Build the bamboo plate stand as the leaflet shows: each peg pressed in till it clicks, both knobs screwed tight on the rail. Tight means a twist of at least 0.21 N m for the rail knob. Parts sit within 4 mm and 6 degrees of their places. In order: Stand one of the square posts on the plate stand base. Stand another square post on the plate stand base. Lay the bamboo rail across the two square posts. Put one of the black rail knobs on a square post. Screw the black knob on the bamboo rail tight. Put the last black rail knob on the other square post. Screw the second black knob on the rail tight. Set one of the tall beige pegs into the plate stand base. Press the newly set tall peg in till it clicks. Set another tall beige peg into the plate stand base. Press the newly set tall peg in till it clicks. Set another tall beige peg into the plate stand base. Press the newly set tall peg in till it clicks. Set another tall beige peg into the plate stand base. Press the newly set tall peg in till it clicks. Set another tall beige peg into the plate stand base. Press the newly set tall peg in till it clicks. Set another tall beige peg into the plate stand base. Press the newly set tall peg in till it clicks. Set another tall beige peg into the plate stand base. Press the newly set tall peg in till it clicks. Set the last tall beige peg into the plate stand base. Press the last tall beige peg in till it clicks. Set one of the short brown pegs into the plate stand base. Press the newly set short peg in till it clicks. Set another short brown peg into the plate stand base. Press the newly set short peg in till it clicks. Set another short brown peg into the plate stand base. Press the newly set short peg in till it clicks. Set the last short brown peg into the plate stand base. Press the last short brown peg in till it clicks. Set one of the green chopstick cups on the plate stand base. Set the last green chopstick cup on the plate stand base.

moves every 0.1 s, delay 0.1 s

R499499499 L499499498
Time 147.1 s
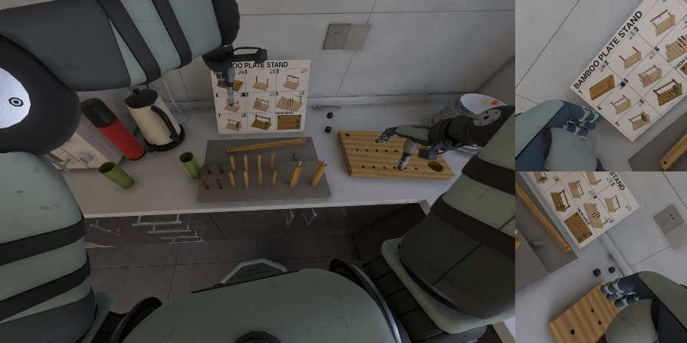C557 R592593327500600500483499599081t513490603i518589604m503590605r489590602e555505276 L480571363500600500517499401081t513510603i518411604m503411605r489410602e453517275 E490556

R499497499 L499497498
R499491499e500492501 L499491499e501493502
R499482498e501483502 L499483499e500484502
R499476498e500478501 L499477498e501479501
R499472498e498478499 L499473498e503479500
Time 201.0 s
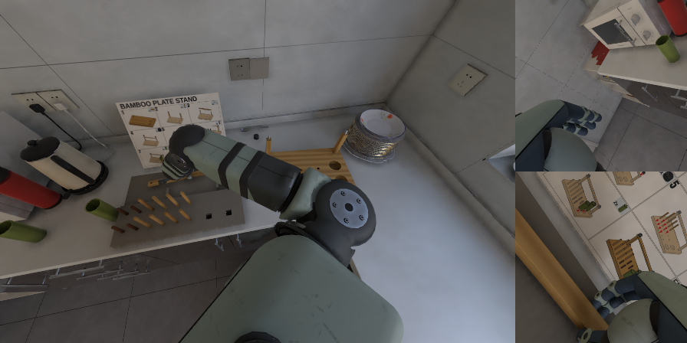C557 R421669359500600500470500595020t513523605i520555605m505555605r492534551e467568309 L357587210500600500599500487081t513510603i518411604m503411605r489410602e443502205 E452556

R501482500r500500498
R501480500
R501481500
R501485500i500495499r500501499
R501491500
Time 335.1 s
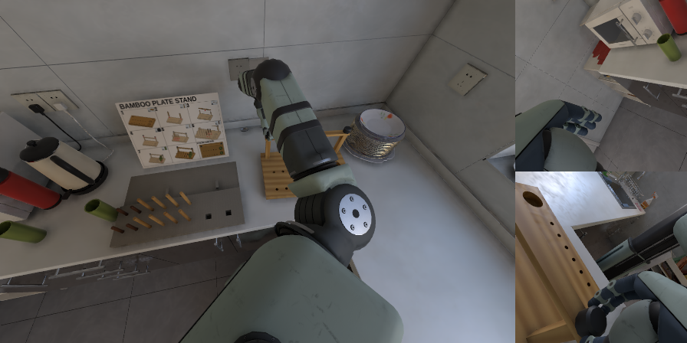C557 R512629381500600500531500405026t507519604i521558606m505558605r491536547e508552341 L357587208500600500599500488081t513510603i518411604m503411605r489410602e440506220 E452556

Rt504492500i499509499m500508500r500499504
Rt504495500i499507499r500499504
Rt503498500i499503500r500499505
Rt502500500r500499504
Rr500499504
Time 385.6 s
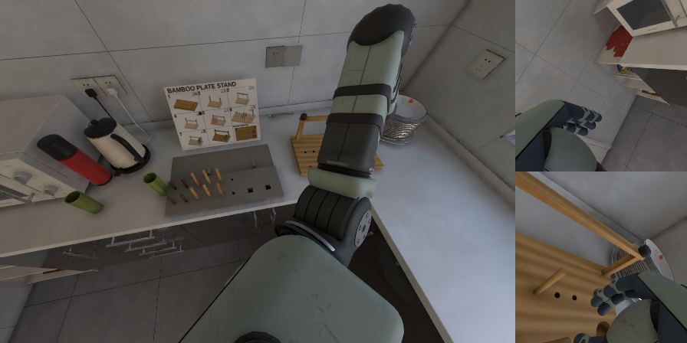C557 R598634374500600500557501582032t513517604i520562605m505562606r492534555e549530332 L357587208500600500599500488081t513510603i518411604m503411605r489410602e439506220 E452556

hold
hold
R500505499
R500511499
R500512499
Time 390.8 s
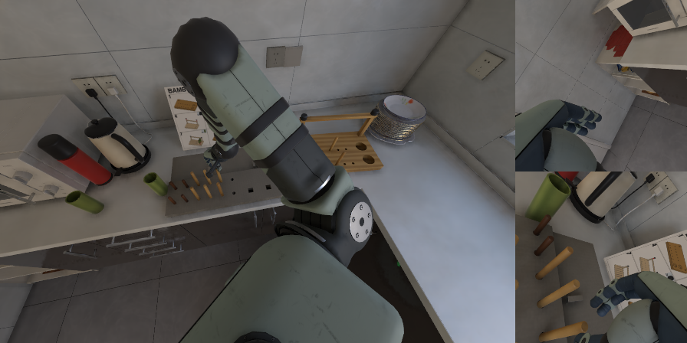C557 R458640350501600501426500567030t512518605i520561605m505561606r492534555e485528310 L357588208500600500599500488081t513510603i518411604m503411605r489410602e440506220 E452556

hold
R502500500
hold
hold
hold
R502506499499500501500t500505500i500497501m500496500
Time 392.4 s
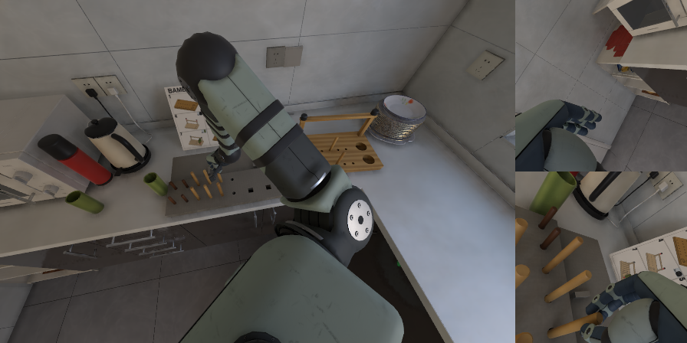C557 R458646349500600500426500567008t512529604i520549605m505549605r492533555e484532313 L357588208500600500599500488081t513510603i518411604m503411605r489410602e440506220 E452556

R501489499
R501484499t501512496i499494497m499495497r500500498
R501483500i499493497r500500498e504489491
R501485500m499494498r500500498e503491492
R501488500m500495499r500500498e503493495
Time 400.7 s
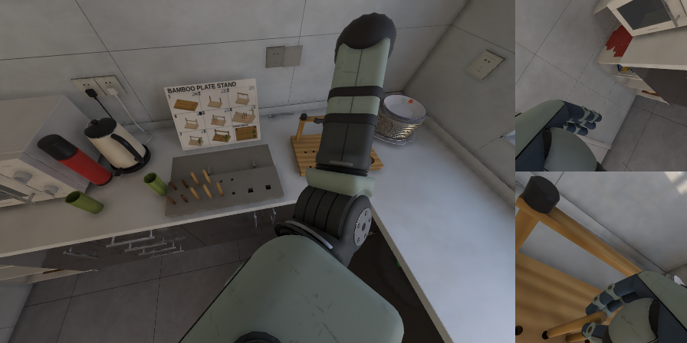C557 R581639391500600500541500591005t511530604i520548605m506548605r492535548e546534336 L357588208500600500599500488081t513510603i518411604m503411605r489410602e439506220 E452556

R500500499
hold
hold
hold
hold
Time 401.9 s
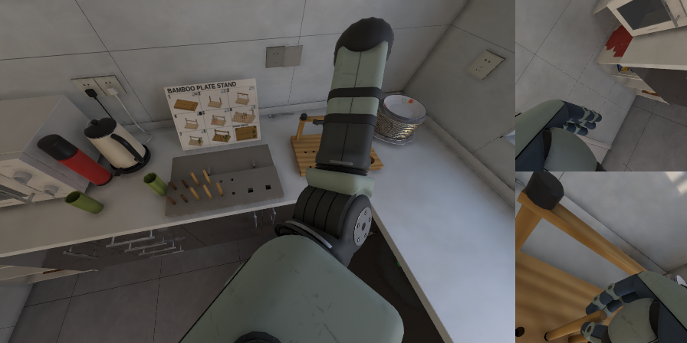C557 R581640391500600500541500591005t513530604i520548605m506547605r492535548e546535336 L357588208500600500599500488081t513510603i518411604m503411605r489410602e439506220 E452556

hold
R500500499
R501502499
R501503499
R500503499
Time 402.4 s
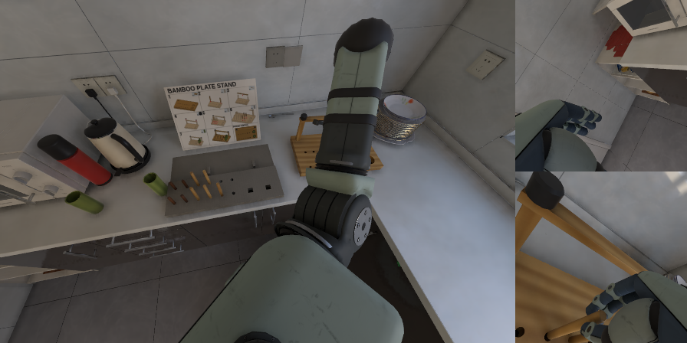C557 R581641391500600500541500591005t513530604i520548605m505547605r492535548e546535337 L357588208500600500599500488081t513510603i518411604m503411605r489410602e439506220 E452556

R500502498
R500503498
R502505497
R503505497
R503503498
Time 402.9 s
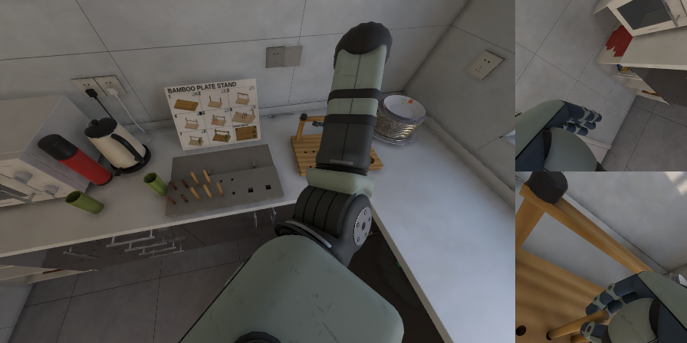C557 R581642391500600500541500591005t513530604i520548605m505547605r492535548e547537338 L357588208500600500599500488081t513510603i518411604m503411605r489410602e439506221 E452556

hold
Rt499505498i500497499
hold
R499499499
R500493499
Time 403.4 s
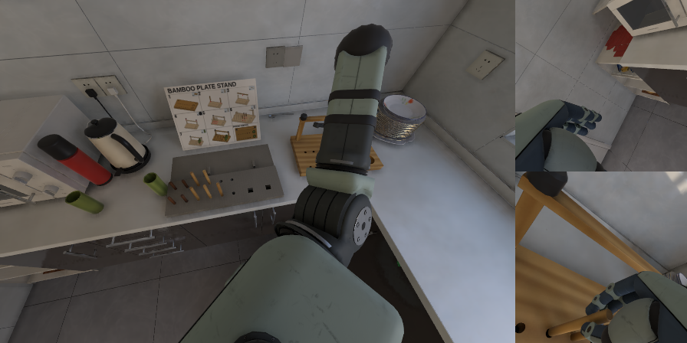C557 R582643391500600500541500591005t512530604i520548605m505546604r492535548e548537338 L357588208500600500599500488081t513510603i518411604m503411605r489410602e439506221 E452556

R500487499
R500485498
R500486498
R500492498
hold
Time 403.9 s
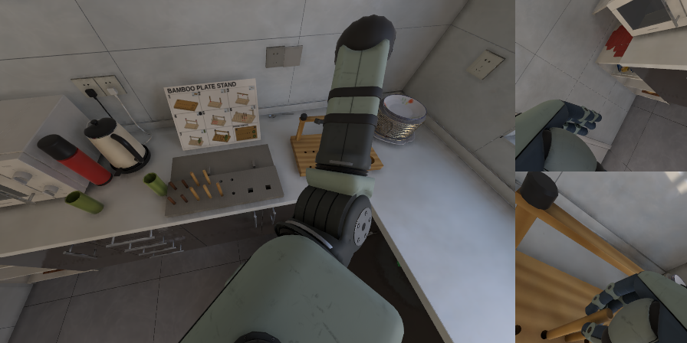C557 R581638391500600500541500591005t512530604i520548605m505547605r492535548e546533336 L357588208500600500599500488081t513510603i518411604m503411605r489410602e439506220 E452556

hold
hold
R500503500
R500507501
R500509501
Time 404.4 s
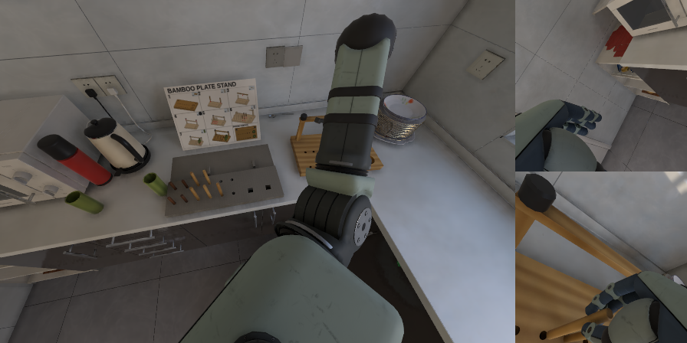C557 R581638391500600500541500591005t512530604i520548605m505547605r492535548e546534336 L357588208500600500599500488081t513510603i518411604m503411605r489410602e439506220 E452556

R500508500
hold
hold
R500499498
hold
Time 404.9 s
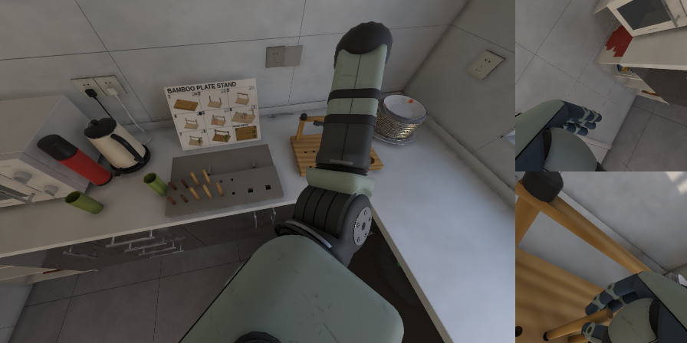C557 R582642392500600500541500591005t512530604i520548605m505547605r492535548e547536337 L357588208500600500599500488081t513510603i518411604m503411605r489410602e439506220 E452556

hold
R500499499t501505499i499497499
R500500499
R500501498
R500502498
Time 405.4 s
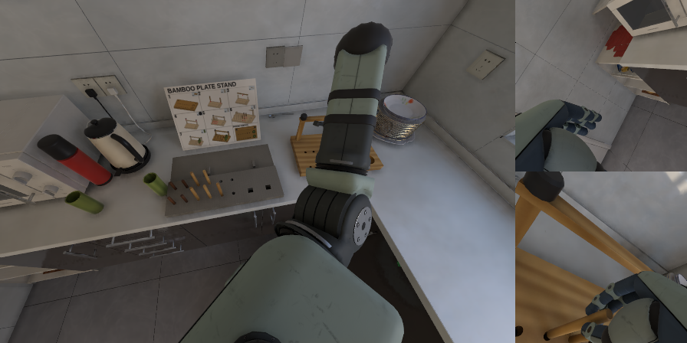C557 R582642392500600500541500591005t512530604i520548605m505547605r492535548e547536337 L357588208500600500599500488081t513510603i518411604m503411605r489410602e439506220 E452556

R500502498
R500502499
R500502499
R500503497
R499505496
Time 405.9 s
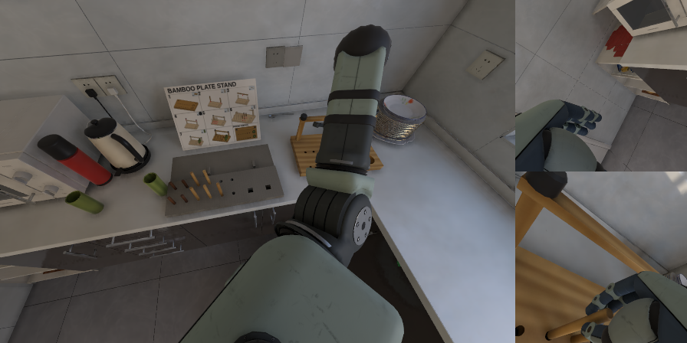C557 R582643392500600500541500591005t512530604i520548605m505547605r492535548e548537338 L357588208500600500599500488081t513510603i518411604m503411605r489410602e439506220 E452556

R499506496
hold
hold
hold
R501494498
R501488498
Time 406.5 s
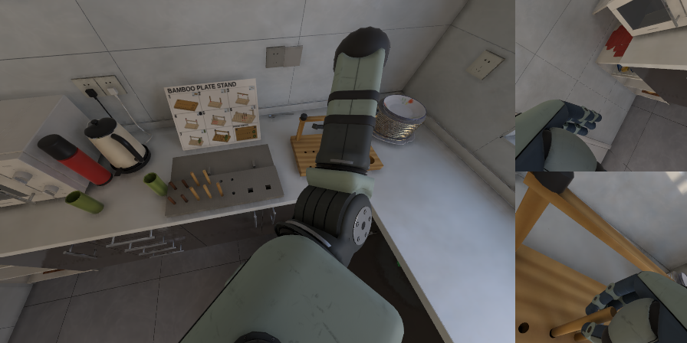C557 R581645391500600500541500591004t512530604i520548605m505546604r492535548e548538338 L357588208500600500599500488081t513510603i518411604m503411605r489410602e439506221 E452556

R500485499
R500486499
R500491498
hold
hold
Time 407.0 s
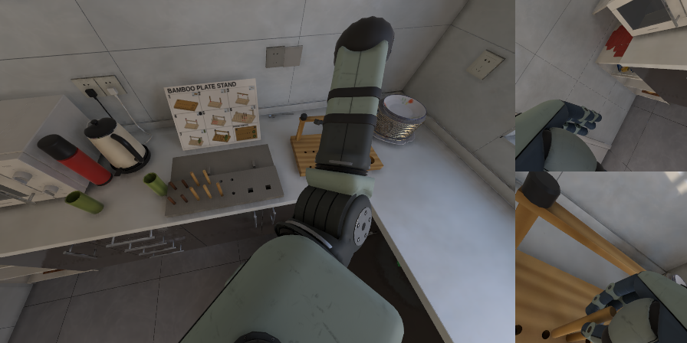C557 R581639391500600500541500591005t512530604i520548605m505547605r492535548e546534336 L357588208500600500599500488081t513510603i518411604m503411605r489410602e439506220 E452556

hold
R499503499
R498506499
R498507499
R499507499
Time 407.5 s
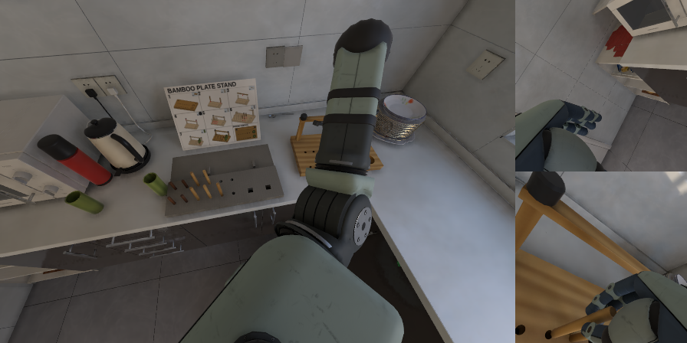C557 R581641391500600500541500591005t512530604i520548605m505547605r492535548e546535337 L357588208500600500599500488081t513510603i518411604m503411605r489410602e439506220 E452556

R500504499
hold
hold
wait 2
R500500499
R500502499
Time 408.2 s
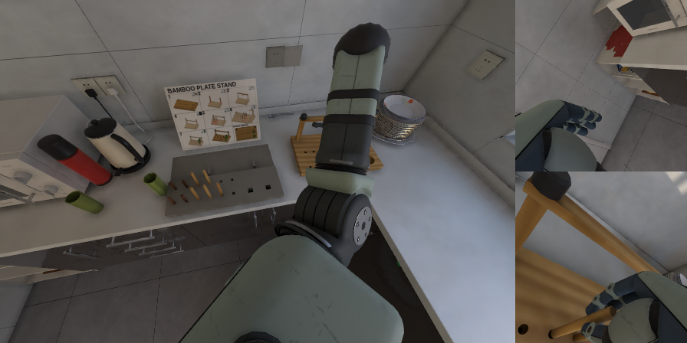C557 R581643391500600500541500591005t512530604i520548605m505547605r492535548e547537337 L357588208500600500599500488081t513510603i518411604m503411605r489410602e439506220 E452556

R500503499
R500503498
R501502498
R501503498
R501503498
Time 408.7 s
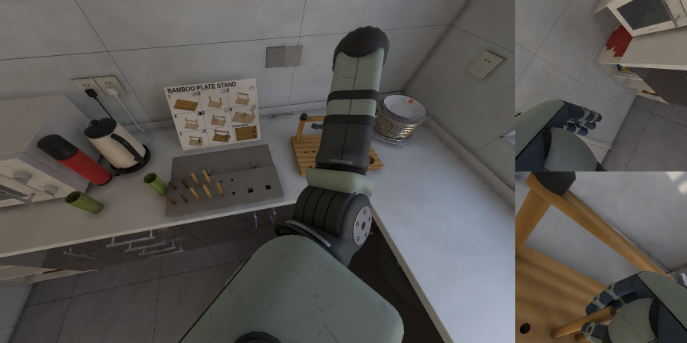C557 R581645391500600500541500591005t512530604i520548605m505547605r492535548e547538338 L357588208500600500599500488081t513510603i518411604m503411605r489410602e439506220 E452556

R502503498
R502502498
hold
hold
R500499499
hold
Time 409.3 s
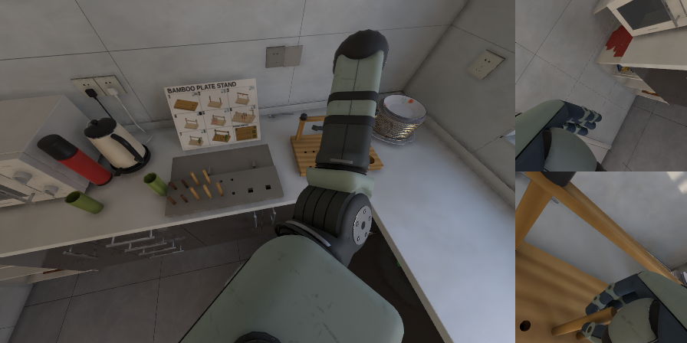C557 R581647391500600500541500591005t512530604i520548605m505547605r492535548e548539339 L357588208500600500599500488081t513510603i518411604m503411605r489410602e439506220 E452556

R500500499
R500501498t501503499
Rt500501500i500499500m500499500
Rt500499500i500501500m500501500
R500499499
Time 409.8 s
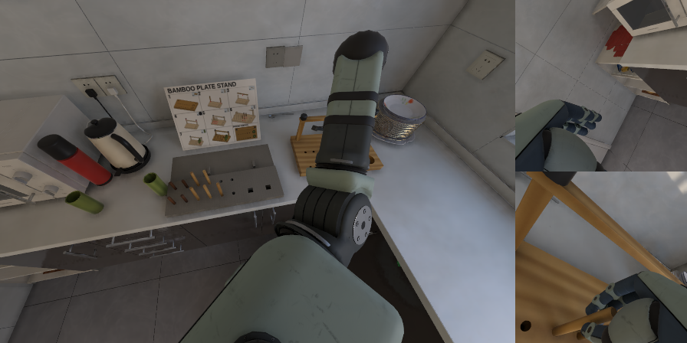C557 R581647391500600500541500591005t512530604i520548605m505547605r492535548e548540339 L357588208500600500599500488081t513510603i518411604m503411605r489410602e439506220 E452556

Rt500499500i500501500m500502500
Rt500499500i500501500m500502500
Rt500497500i500503500m500504500
Rt500493500i500507500m500508500r500499502
Rt501490500i500510500m500511500r500499504
Rt501491500i500509500m500510500r500499505
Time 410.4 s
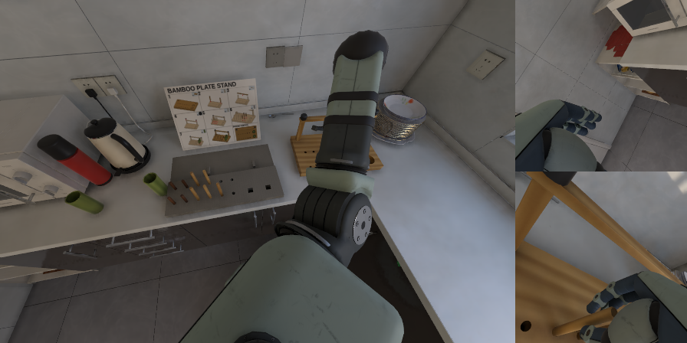C557 R581647391500600500541500591014t512526604i520553605m505552605r492535548e548540339 L357588208500600500599500488081t513510603i518411604m503411605r489410602e439506220 E452556

Rr500499505
hold
Rr500500502
hold
Rr500500501
hold
R500498498
R500494498
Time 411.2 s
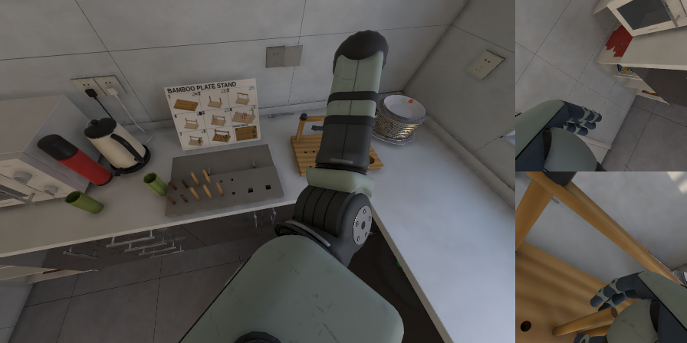C557 R581647391500600500541500591032t512517604i520562605m505562605r492534555e548540339 L357588208500600500599500488081t513510603i518411604m503411605r489410602e439506220 E452556

R500490499
R500482499
R501476499
R502475503
R504478508
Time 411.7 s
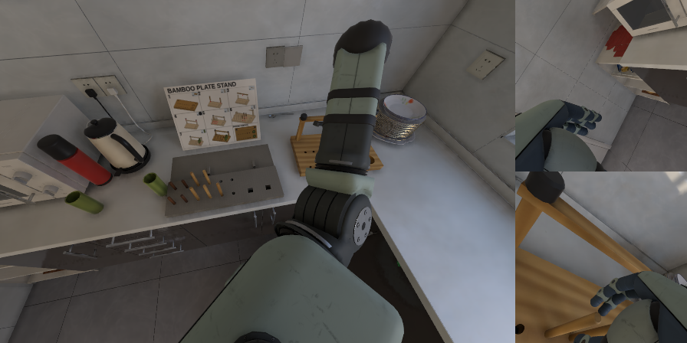C557 R581640391500600500541500591032t512517604i520562605m505562605r492534555e546535336 L357588208500600500599500488081t513510603i518411604m503411605r489410602e439506220 E452556

R506485512
R506493512
R504498507
hold
R500498499
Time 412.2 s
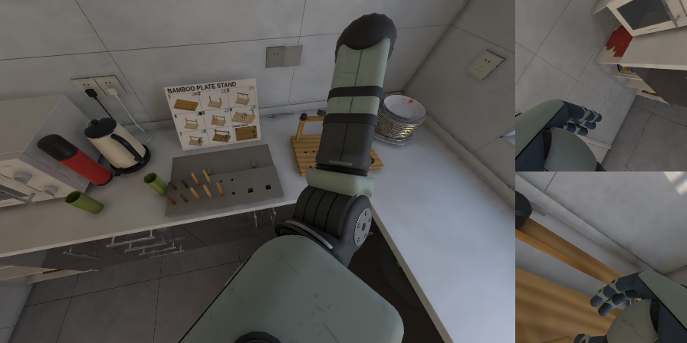C557 R584634396500600500541500591032t512517604i520562605m505562605r492534555e546533335 L357588208500600500599500488081t513510603i518411604m503411605r489410602e439506220 E452556

R500498498
hold
hold
hold
hold
R500499498
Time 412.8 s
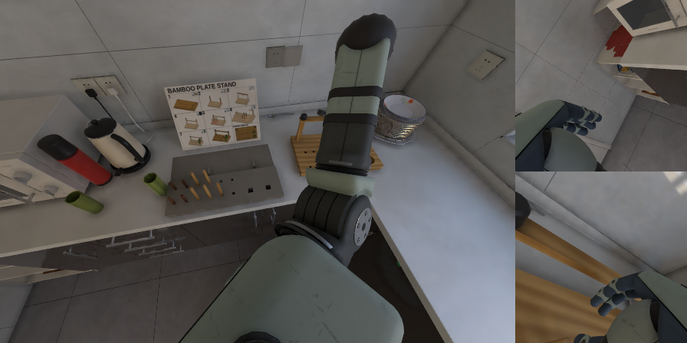C557 R584634396500600500541500591032t512517604i520562605m505562605r492534555e546533335 L357588208500600500599500488081t513510603i518411604m503411605r489410602e439506220 E452556

hold
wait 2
R499505499
R499511499
R500512499
R501511498
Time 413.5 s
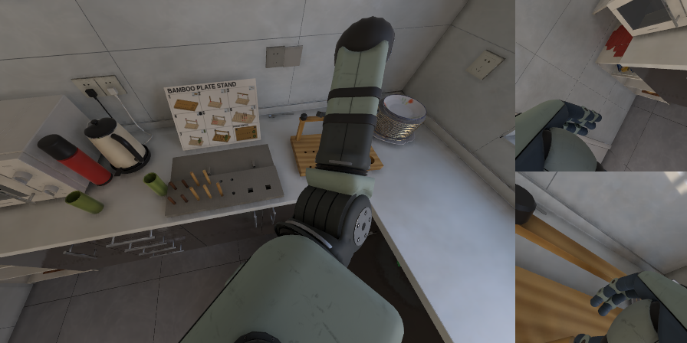C557 R583636396500600500541500591032t512517604i520562605m505562605r492534555e546535337 L357588208500600500599500488081t513510603i518411604m503411605r489410602e439506220 E452556

R500511498
R500511498
R501513498t500499501m501500501
R501515498t500498501
R501511499
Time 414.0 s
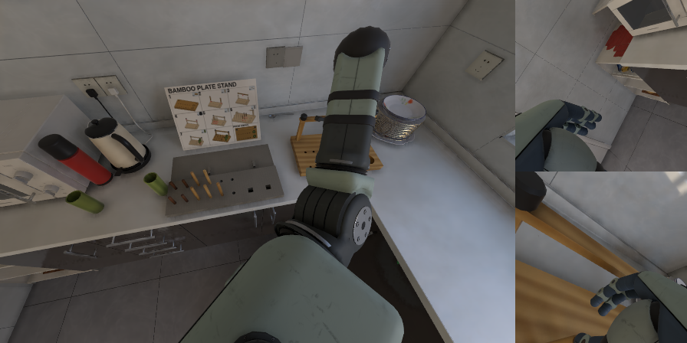C557 R584641397500600500541500591032t513518604i520562605m505562605r492534555e548539339 L357588208500600500599500488081t513510603i518411604m503411605r489410602e440506221 E452556

R502511497500500500500
R502511498
Rt500497501
R502509498
R502501498
R501491498t499499501i500499501m500499500
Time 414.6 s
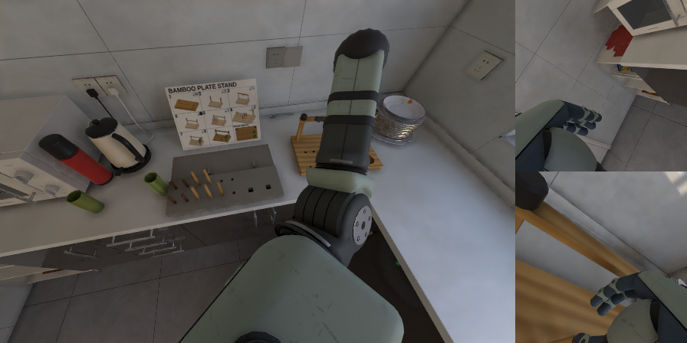C556 R584641398500600500541500591032t513517604i520562605m506562606r492534555e548539340 L357588209500600500599500488081t513510603i518411604m503411605r489410602e440506222 E452556

R493477499501498500500t500503500i500499500m500497499
R484465498501494500500t500507499i499497500m500496499r500500498
R470464495501490500500t500502500i500499500m499500500r500501500
R459471494500487499500t500499500m500501500e481476485
R452479494500484500500i500501500r500500501e481480487
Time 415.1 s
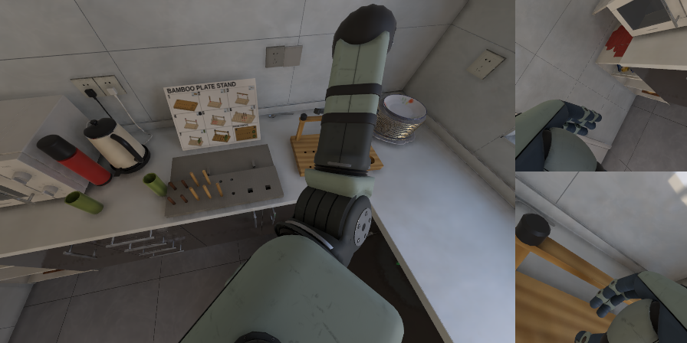C557 R576629396500600500533500594027t513520604i520560605m505559605r492534554e542529333 L356588208500600500599500488081t513510603i518411604m503411605r489410602e439506220 E452556

R450486494500483500500m500501500e480484488
R450490492500483500500
R449493488500482500500
R449494485499482501500
R449496483499482501500
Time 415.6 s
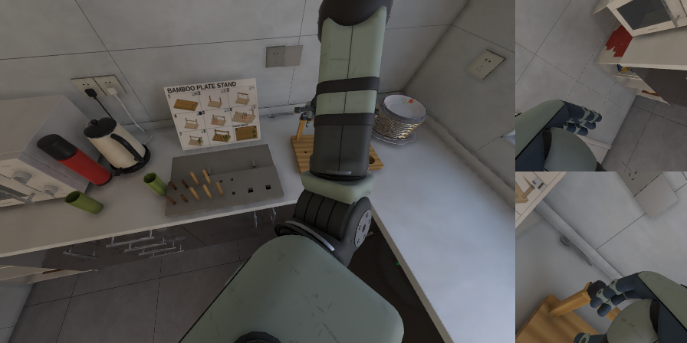C557 R549621392500600501502499600030t513518605i520561605m505561605r492534555e532520326 L357587208500600500599500488081t513510603i518411604m503411605r489410602e439506220 E452556

R450498482500482500500
R451500480500482500500
R452501479500482500500
R455502478500483500500
R455503475500482501500
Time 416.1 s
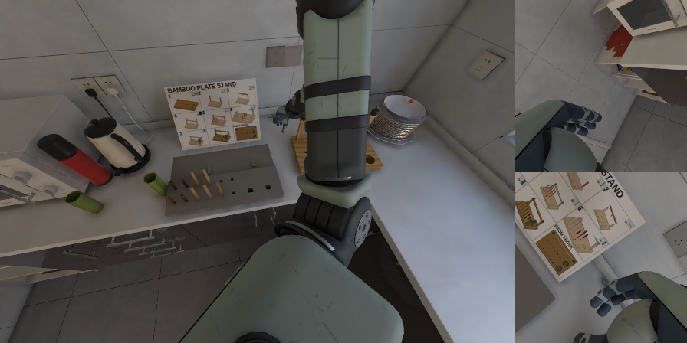C557 R522621383500600500469500595030t513518605i520561605m505561605r492534555e522516321 L357588208500600500599500488081t513510603i518411604m503411605r489410602e440506220 E452556

R456503473499482501500
R457504472500482500500
R459505472500482500500
R461506471500482500500
R463507469500482500500
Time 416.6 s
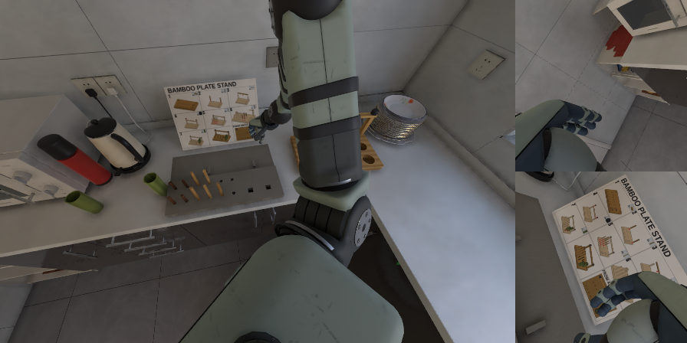C557 R498623369500600500439500579030t513518605i520561605m505561605r492534555e514515318 L357588208500600500599500488081t513510603i518411604m503411605r489410602e440506220 E452556

R464508468499482501500
R465508467499482501500
R467509467500482500500
R469511466500483500500
R471512465500483500500
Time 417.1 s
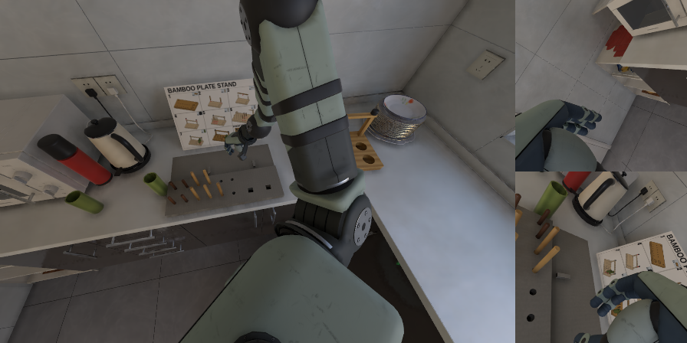C557 R477628352500600500416500554030t513518605i520561605m505561605r492534555e505517315 L357588208500600500599500488081t513510603i518411604m503411605r489410602e440506220 E452556

R473514466500483500500
R477515469499484501500
R481516473499486501500
R488515481500490500500
R494513488500494500500
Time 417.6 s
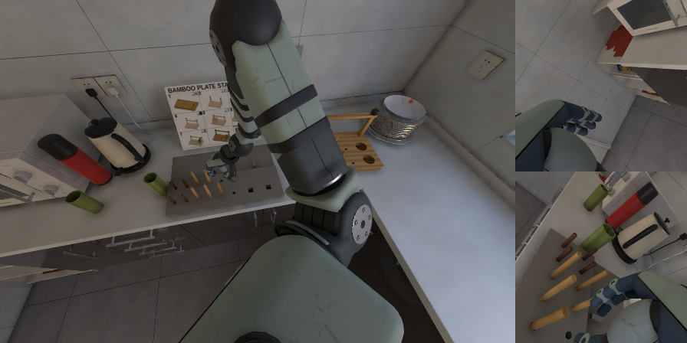C557 R463636335500600500403500526030t513518605i520561605m505561605r492534555e496523316 L357588208500600500599500488081t513510603i518411604m503411605r489410602e440506221 E452556

R498507494
R500502498
hold
hold
hold
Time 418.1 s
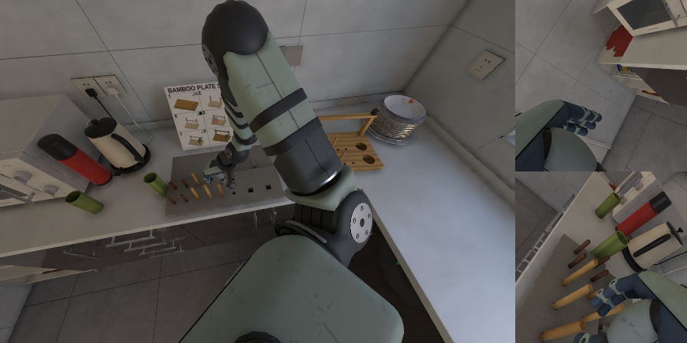C557 R461639332500600500402500521030t513518605i520561605m505561605r492534555e493526317 L357588208500600500599500488081t513510603i518411604m503411605r489410602e440506220 E452556

hold
R502499501
hold
hold
hold
R501505500t500504500i500496500m500497500e494506502
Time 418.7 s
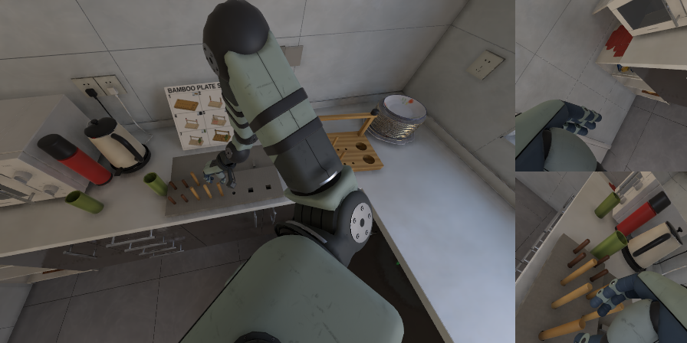C557 R461639332500600500402500521030t513518605i520561605m505561605r492534555e494526317 L357588208500600500599500488081t513510603i518411604m503411605r489410602e440506220 E452556

R501511499t500508500i500493500m500493500
R501512500501500501500t500510500i500490500m500490500
R501511500t500506500i500495500m500490500
R501509499500500500500t500505500i500494500m500495500
R501506499t500501500i500499500m500500499
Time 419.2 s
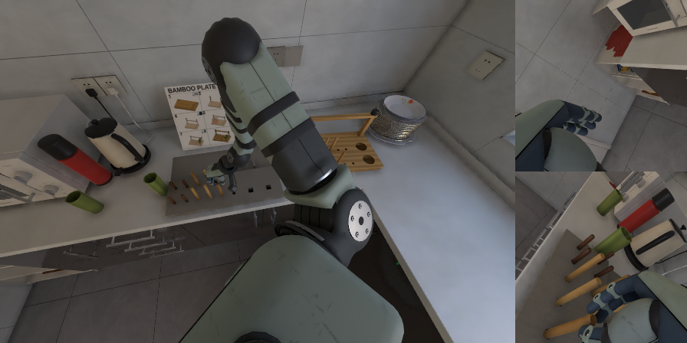C557 R462645333500600500402500521011t513527605i520552605m505550605r492534555e492530320 L357588208500600500599500488081t513510603i518411604m503411605r489410602e440506220 E452556

R501503499t500506498i500496499m500498499r500500499
Rt500502500i500498500m500499501r499500500
Rt500502499m500500501
Rt501507498i499496499m500498499r500500499
Rt501512496i499494497m500496497r501500497
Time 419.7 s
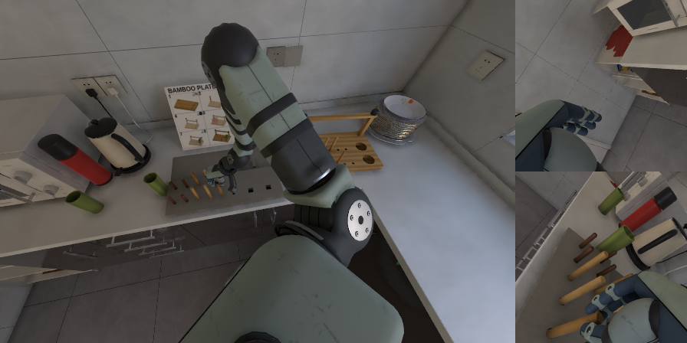C557 R462646333500600500402500521007t513530604i520549606m505549606r491534555e491532321 L357588208500600500599500488081t513510603i518411604m503411605r489410602e440506220 E452556

hold
R501494499i499494498m500496498r500500498
R501488499t502511496i498493498m500495498r500500498
R501485500r500500498
R501484500i498492497r500500498
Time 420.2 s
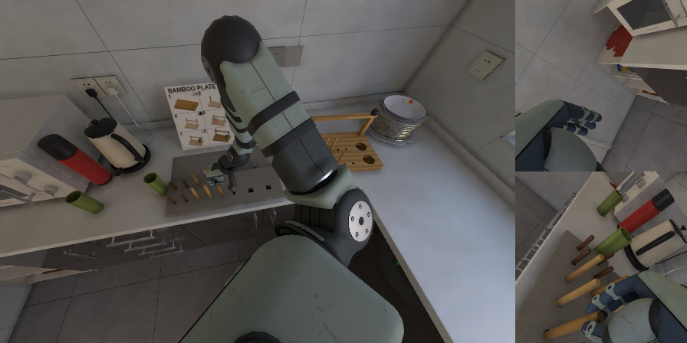C557 R462643332500600500402500521004t513532604i520549605m506548604r492534551e492530319 L357588208500600500599500488081t513510603i518411604m503411605r489410602e440506220 E452556

R501485499
R501488500r500500498
R501493500
Rt501510497i499493498m499496498r500501498
hold
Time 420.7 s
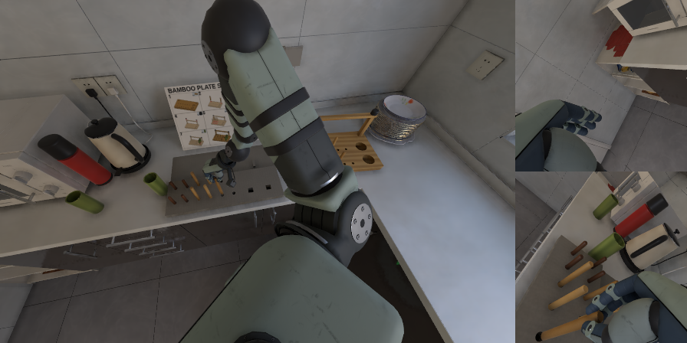C557 R461637333500600500402500521004t513532604i520549605m506548604r492534549e494524316 L357588208500600500599500488081t513510603i518411604m503411605r489410602e440506221 E452556

hold
R503492503500501500500t501508498i499494498m500497499r500501499
R505485507500503500500t501507498
R511484516500508500500t501506498i499495498m500498499
R517485526500512500500r500501500
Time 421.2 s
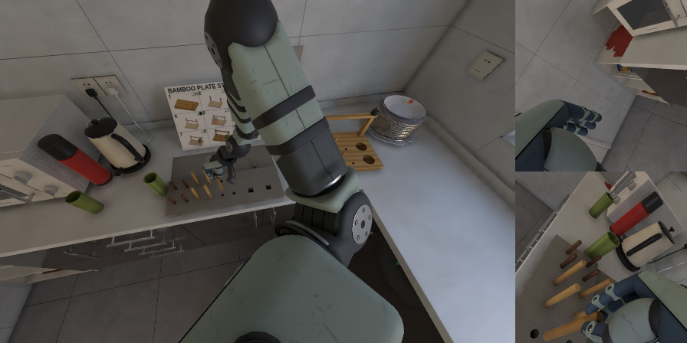C557 R463633335500600500403500524004t512531604i520548606m505548604r492536547e496522314 L357588208500600500599500488081t513510603i518411604m503411605r489410602e440506220 E452556

R523487533500515500500
R527490537500518500500
R531492536500518500500t502506498
R533493534501518500500
R536494532501518500500
